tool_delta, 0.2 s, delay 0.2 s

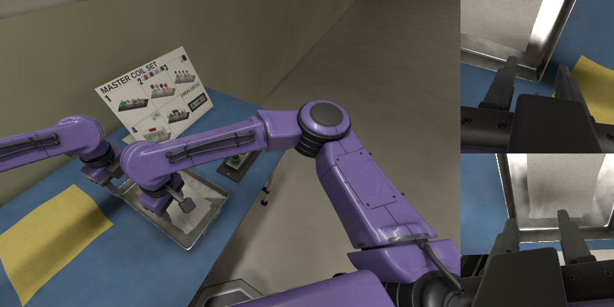R -157 489 214, 0 100 0, 43 0 90, 50. L -319 490 290, 0 100 0, -42 0 -91, 50. Base. Head -12 50. Camera 602, 0 77 64, 100 0 0

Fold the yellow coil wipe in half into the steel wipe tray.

R500500500 L500500500 B502500516
